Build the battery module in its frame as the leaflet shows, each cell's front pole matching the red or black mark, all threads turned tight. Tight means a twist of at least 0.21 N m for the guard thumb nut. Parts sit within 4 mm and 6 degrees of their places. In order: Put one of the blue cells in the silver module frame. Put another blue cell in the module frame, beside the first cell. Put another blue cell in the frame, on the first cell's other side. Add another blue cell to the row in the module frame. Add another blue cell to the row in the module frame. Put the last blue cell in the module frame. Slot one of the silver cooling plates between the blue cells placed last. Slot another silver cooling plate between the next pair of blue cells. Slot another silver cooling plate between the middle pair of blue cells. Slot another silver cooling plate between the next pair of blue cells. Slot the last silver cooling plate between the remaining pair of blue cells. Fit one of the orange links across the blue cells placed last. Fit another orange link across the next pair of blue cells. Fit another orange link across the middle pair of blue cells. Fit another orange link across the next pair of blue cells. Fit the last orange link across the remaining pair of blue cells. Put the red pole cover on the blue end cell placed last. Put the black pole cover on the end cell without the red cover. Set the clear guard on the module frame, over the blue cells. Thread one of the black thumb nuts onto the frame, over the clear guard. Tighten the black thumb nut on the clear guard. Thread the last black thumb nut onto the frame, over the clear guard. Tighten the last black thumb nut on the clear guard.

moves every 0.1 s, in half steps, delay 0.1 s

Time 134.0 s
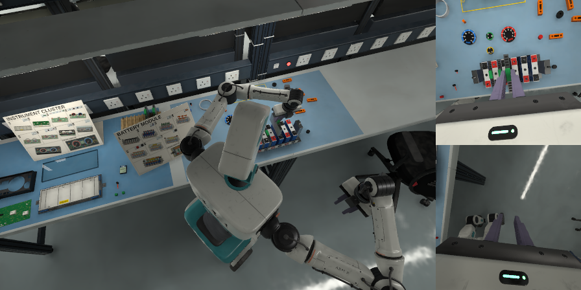C561 R621738305501600500548500412033e622705238 L578762430493596525596501526014e510702428

L500508500
hold
hold
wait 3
L499514498
L497528499
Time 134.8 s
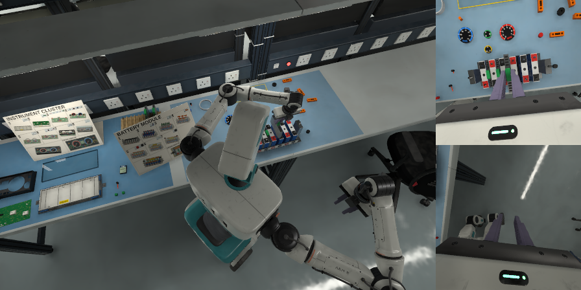C561 R621738305501600500548500412033e622705237 L579765430493597525597500526014e510704428

L498532501
L500530500
L500542500
L500554500
L500564500e502526499
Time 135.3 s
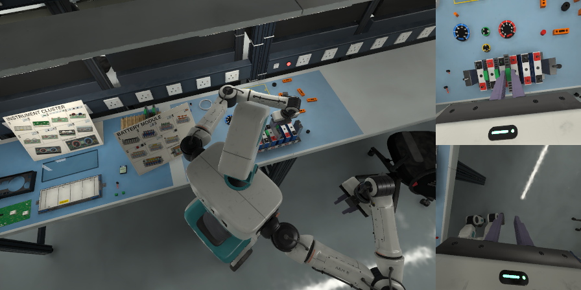C561 R621738305501600500548500412033e622705237 L579774430493597525596500526014e510709428

L500562500e504522499
Re499498498 L499548498
L499530498e499518498
L500512500e502512499
Re501506502 L500506500
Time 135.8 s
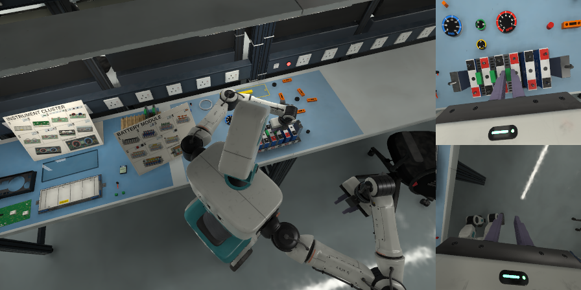C561 R621738305501600501548500412033e622704237 L579788430493597525597500526014e510715428

L500500500
hold
hold
hold
L500500500500498500510
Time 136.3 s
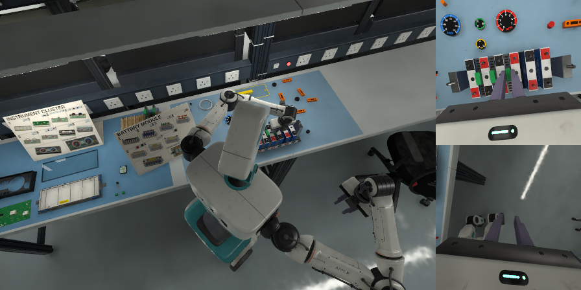C561 R621738305501600501548500412033e622704237 L579789430493597525597500526014e510715428

L500500500500498500508
hold
hold
hold
hold
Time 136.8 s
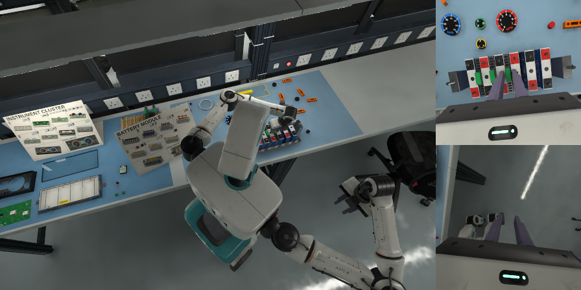C561 R621738305501600500548500412033e622704237 L579789430493597525596500527022e510715428

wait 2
L500480500
L497458503
L481438513
L460432526498502501500
L437452545496502499500
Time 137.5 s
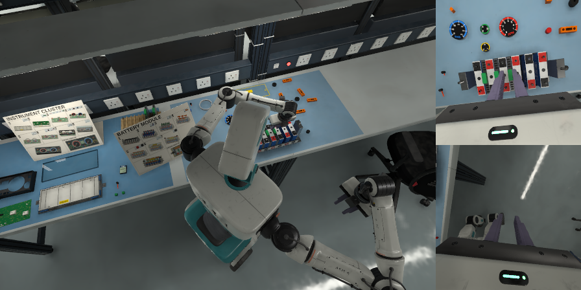C561 R621738305501600501548500412033e622704237 L576779432493597525596500527022e508711429

L420482555
L411500561496500501500
L411504561496500501503e409500523
L410504559496500499500e408498517
L410504557e408498511
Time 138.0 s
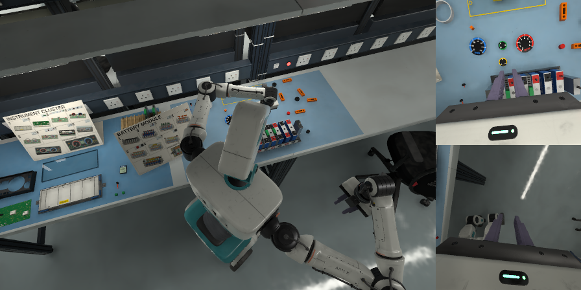C561 R621738305501600501548500412033e622704237 L554775447494597522597500526023e485709438

L409506555496500501500
L408506553496502499500
L405504550
L402504547498500501500
L403506544496500501500
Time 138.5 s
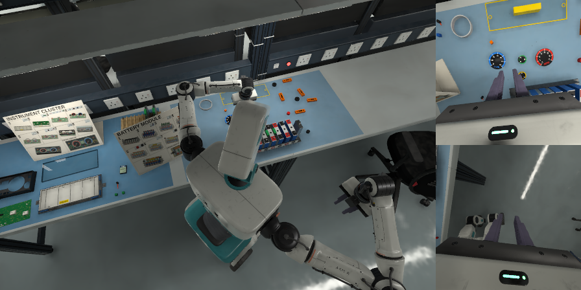C561 R621738305501600501548500412033e622704237 L528776461496598519597499525025e459710438

L402506542496500499503
L399504539496500499500
L399504537496502499500
L397504533
L397504532496500501500
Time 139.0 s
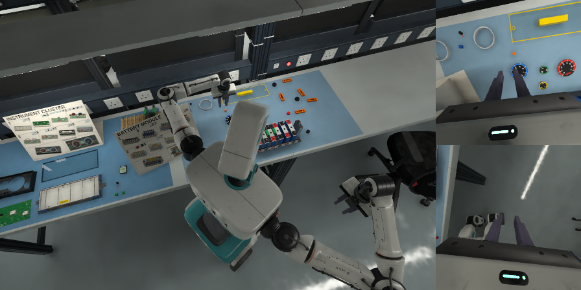C561 R621738305501600501548500412033e622704237 L501778472497599515597500524028e437711431

L397504527496500499500
L396506523
L395506520498500501500
L394504518496502501503e455502461
L393504516496502499500e457504462
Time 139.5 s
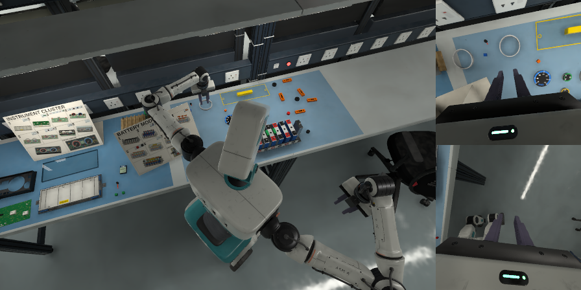C561 R621738305501600501548500412033e622704237 L472779479498599512597500523028e420711420

Re503504501 L394504511496500499500e462506463
L393504508496500501500
L392506506496502501503
L392506501
L394504499497500499500
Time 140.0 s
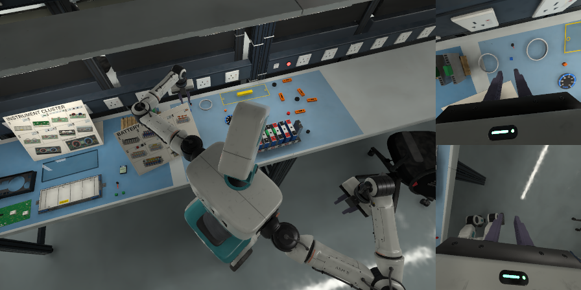C561 R621738305501600501548500412033e622705238 L443780481498600508598500522032e410711410

L393504497496500499500
L392504495
Re500498500 L393506491496500501500e486506477
L392506489496500501503
L394504486496502499500
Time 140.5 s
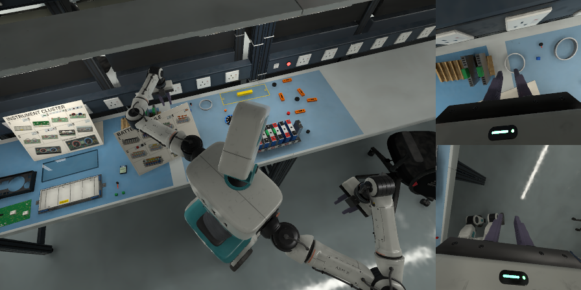C561 R621738305501600501548500412033e622705238 L413782479499600504598500521032e405711402

L392504482
L396504481498500501500
L402504481496500501500
L423504484
L447504489
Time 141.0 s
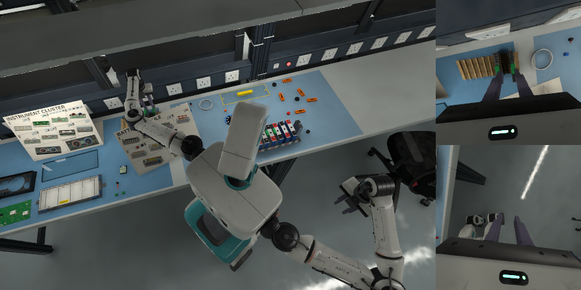C561 R621738305501600501548500412033e622705237 L386783474501600501598499520035e404711401

L473502495
L491500499
hold
hold
hold
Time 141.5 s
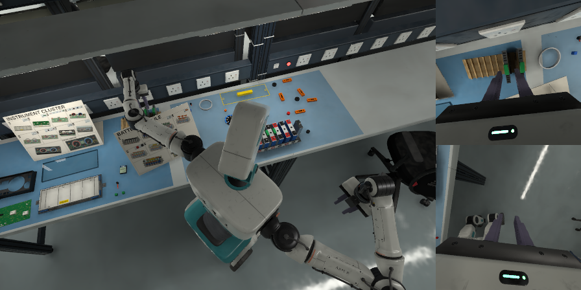C561 R621738305501600500548500412033e622705237 L381783473500600501598500520035e405712402

L494512502
L491524503
L494532502
L498536501
L498534501
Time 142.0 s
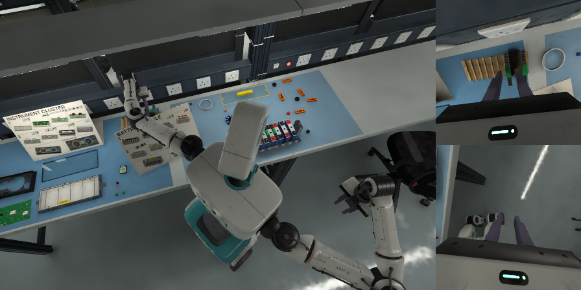C561 R621738305501600500548500413033e622705237 L379788473500600500598500520035e405712403

L498528501
L500516500
hold
hold
L500500500500500500471
L500500500
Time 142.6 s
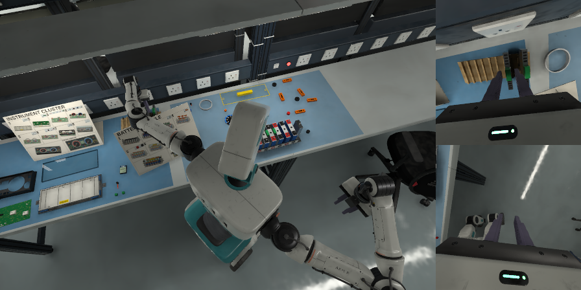C561 R621738305501600500548500412033e622705237 L379793473500600501598500520035e406714404

hold
hold
hold
hold
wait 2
L500480500
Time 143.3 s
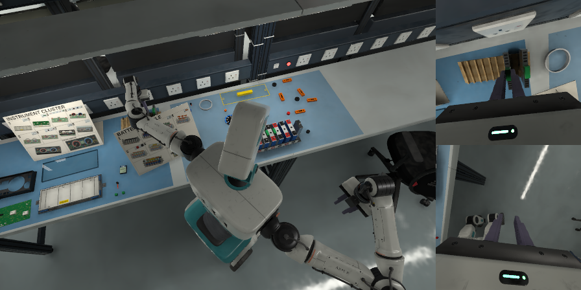C561 R621738305501600500548500412033e622705237 L379793473500600501598500520014e406714404

L500456500
L499428498
L504406501
L525404504
L551418508e497492499
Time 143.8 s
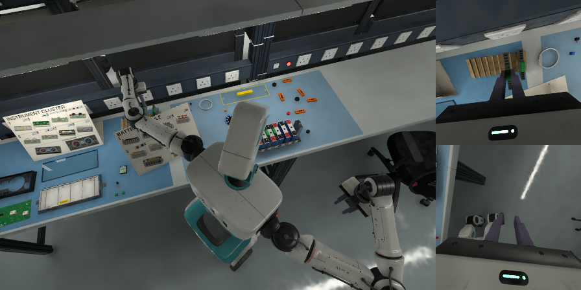C561 R621738305501600500548500412033e622705237 L380776474500600501598500520014e405710402

L579448513
L600476518
L610490517497498499500
L612494516
L610494513
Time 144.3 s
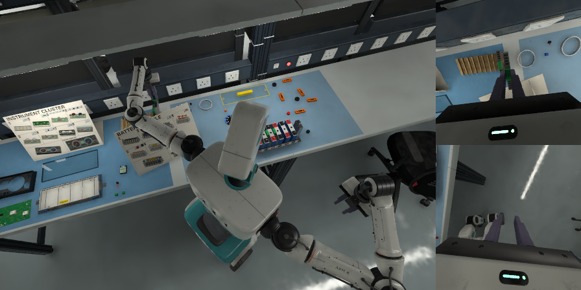C561 R621738305501600500548500413033e622705237 L404766478499600500598501521014e405709403

L610494511
L609494509
L608494507
L609494504499498498500
L611494502
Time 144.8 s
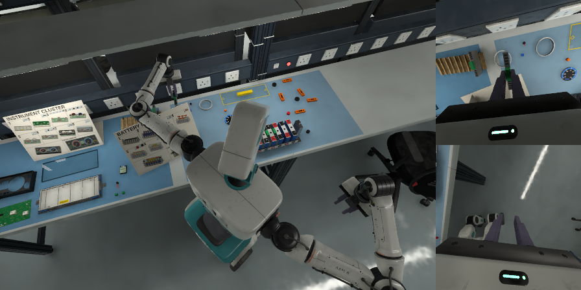C561 R621738305501600500548500412033e622705237 L434765480499600500598501522014e410709409

L609494498
L609494496
L610494494
L609494492
L608494488502498499500
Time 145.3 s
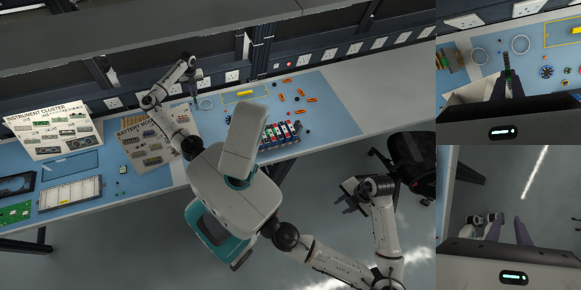C561 R621738305501600500548500412033e622705237 L464763479499600500597501522014e419710419

L607494486
L608494482
L607494480
Re500502500 L607494478499500498500e562496533
L606492476e566494530
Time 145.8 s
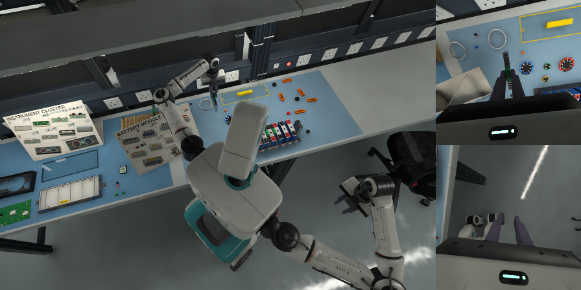C561 R621738305501600500548500412033e622705237 L493762475499600500597501523014e434711429

Re497494497 L605492472499498498500e568494531
L603494468
L605494468
L604494464
L601494463
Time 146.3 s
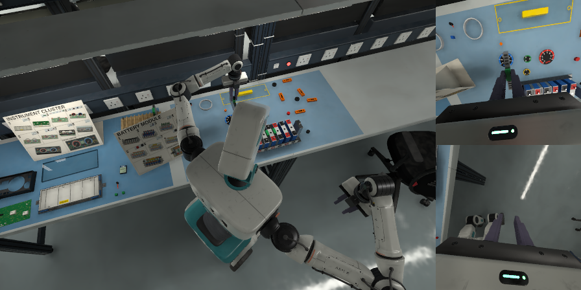C561 R621738305501600500548500413033e622704237 L522760467500600500597500524014e453710437

L601494461
L599494457500498500500e584490503
L601494455
L598494453
L597494450
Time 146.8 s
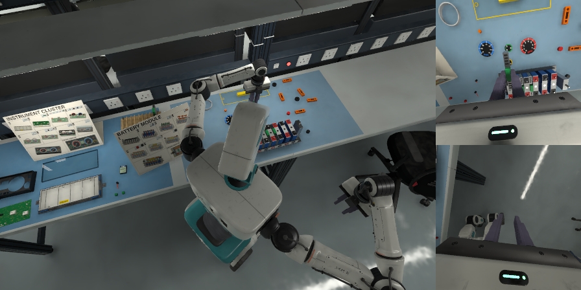C561 R621738305501600500548500413033e622705237 L550759455499600500597501525014e477708439

L596494448
L595494446501498497500
L593494445e583484471
L591496445
L587508446
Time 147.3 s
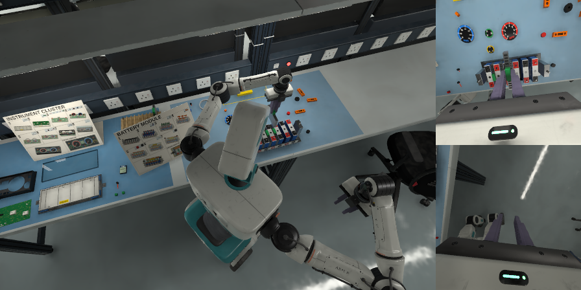C561 R621738305501600500548500412033e622704237 L576758441499600500597501526014e501706433

L578524452
L551536470
L521540488
L504526499
hold
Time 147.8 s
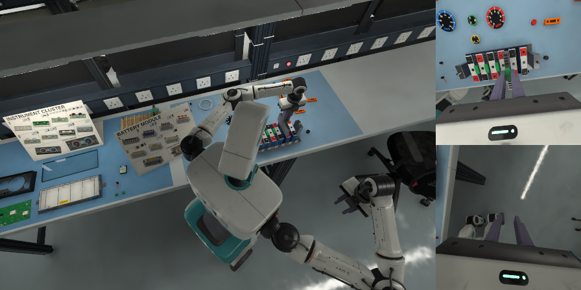C561 R621738305501600500548500413033e622704237 L590766432500600500596500526014e516709424

hold
hold
hold
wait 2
L500514500
L499528503
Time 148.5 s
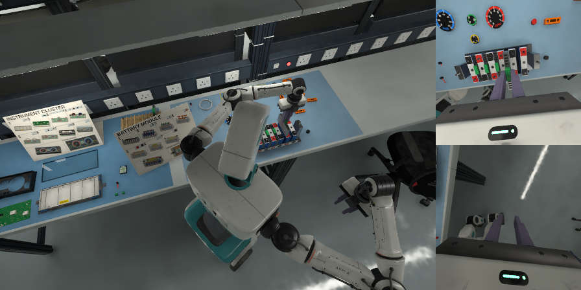C561 R621738305501600500548500412033e622704237 L590766432500600500597500526014e516709425

L499532503
L499530503500498500500
L500542500
L500556500500500500500
L500564500e500526500
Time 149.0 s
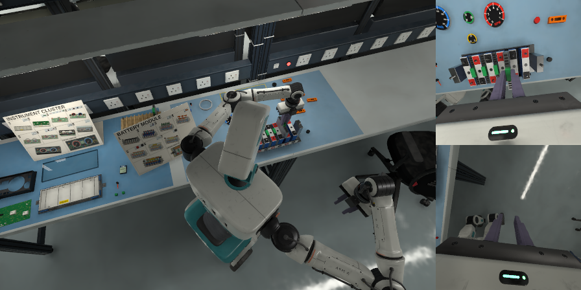C561 R621738305501600500548500412033e622704237 L589775433500600500596500527014e515714425

L500562500e496524499
L500548500
L500530500
L500514500
hold
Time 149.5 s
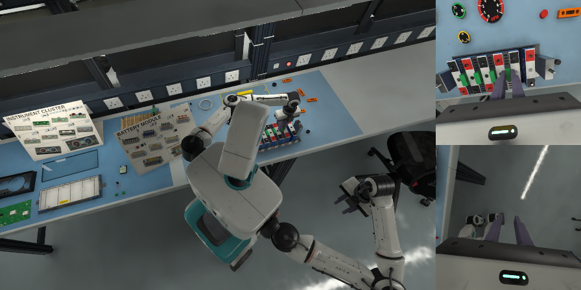C561 R621738305501600500548500412033e622704237 L590789432500600500596500527014e515720425

hold
L500500500500500500510
L500500500500500500508
hold
hold
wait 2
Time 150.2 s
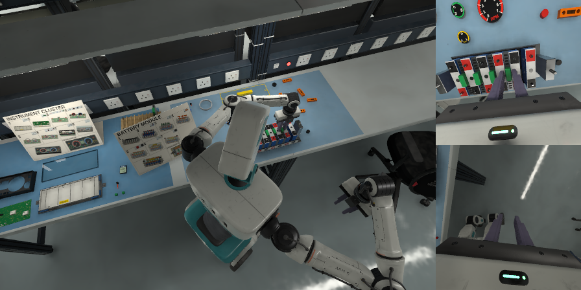C561 R621738305501600500548500412033e622704237 L590790432500600501596500527022e515721424

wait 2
L500482500
L496460501
L479436507
L457430517
L434450529
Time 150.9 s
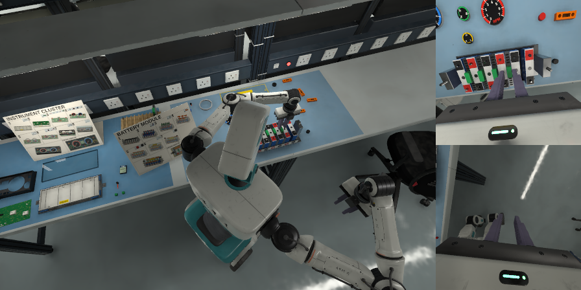C561 R621738305501600500548500412033e622704237 L588782433500600501596500527022e513717426

L413478536498502501500e415488542
L402494540
L399498539498502501503
L400502537
L400502537
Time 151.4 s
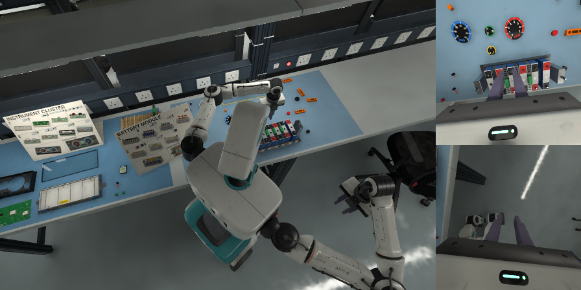C561 R621738305501600501548500412033e622704237 L565774443501600500597499525022e490715436

L398500535
L398500535
L399500533e410494497
L399500533501502502500e410492491
L399500531e413490486
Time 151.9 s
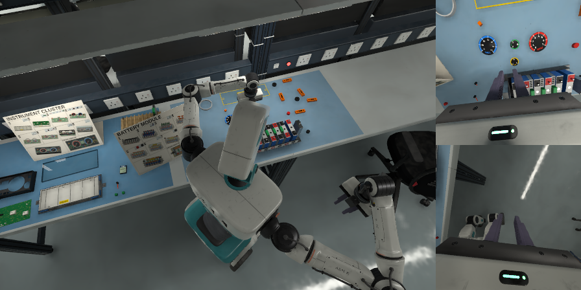C561 R621738305501600501548500412033e622704237 L537775452501600500597499525025e463715438

L396500530499502503503
L396500530
L397500527
L397500525500500500500
L397500525
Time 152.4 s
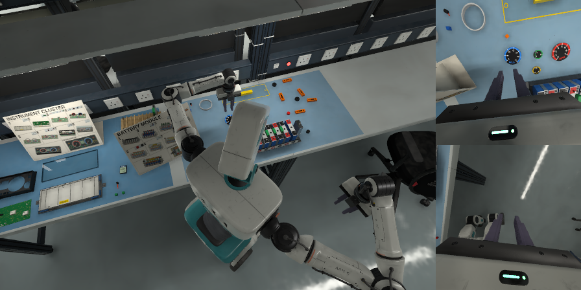C561 R621738305501600501548500412033e622704237 L509774460500600500597500524028e440713432

L397500525
L396500523
L395500521501502502503
L395500520
L395500520
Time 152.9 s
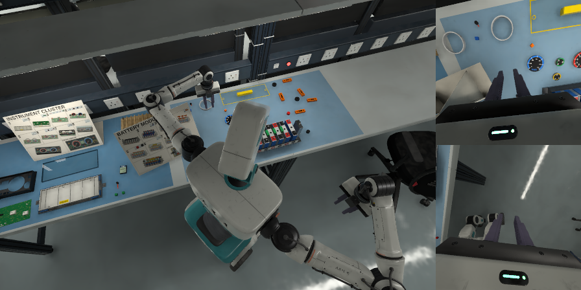C561 R621738305501600501548500412033e622704237 L480774467500600500597500523028e421711421

L396500517
L395500515
L395500515500502500500e469498464
L393500514
L393500514
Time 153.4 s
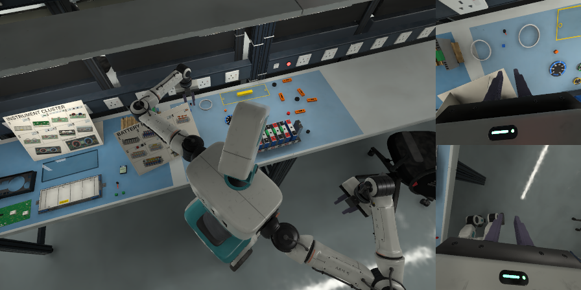C561 R621738305501600501548500412033e622704237 L452774471501600500598499522031e410708409

L394500511501500502503
L394500511
L393500509
L394500507501502502500
L394500505
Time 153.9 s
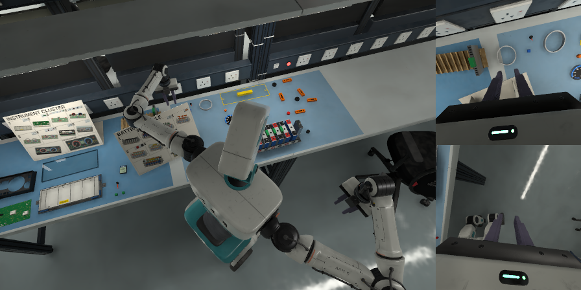C561 R621738305501600501548500412033e622704237 L422774474501600500598499521034e404707401

L394502505e497504499
L400514505e501508502
L415528504e504508511
L446538502
L475540502
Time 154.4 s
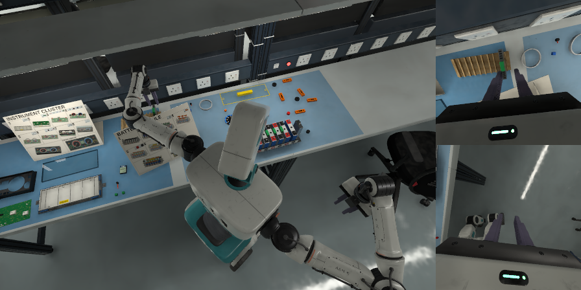C561 R621738305501600501548500412033e622704237 L395777475501600500598499521034e404708401

L494526502
hold
hold
hold
hold
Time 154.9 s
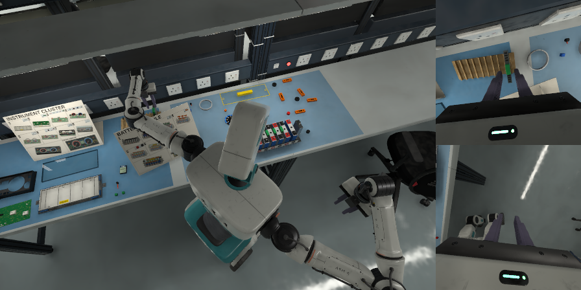C561 R621738305501600500548500412033e622704237 L392783476500600500598500521034e405709402

L501512502
L499526503
L499534503
L500536500
L500534500
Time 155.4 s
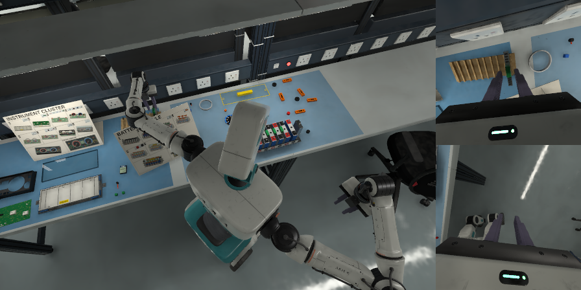C561 R621738305501600500548500413033e622704237 L392789476500600500598500521034e405709403

L500528500
L500516500
hold
hold
L500498500500500500472
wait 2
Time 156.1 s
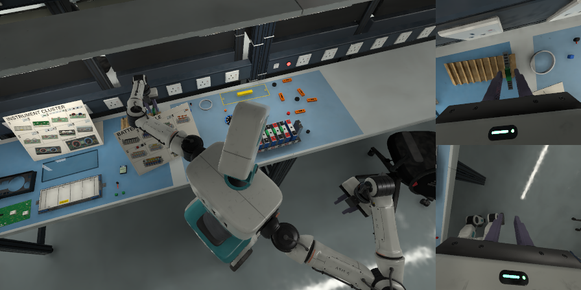C561 R621738305501600500548500412033e622704237 L392793476500600500598500521034e406710403

hold
hold
hold
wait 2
L500482500
L504460501
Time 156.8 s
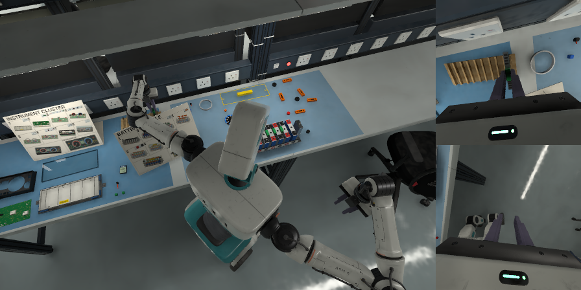C561 R621738305501600500548500412033e622704237 L392793476500600500598500521014e406710403

L521436499
L542424498
L571442497
L593468493
L604482494
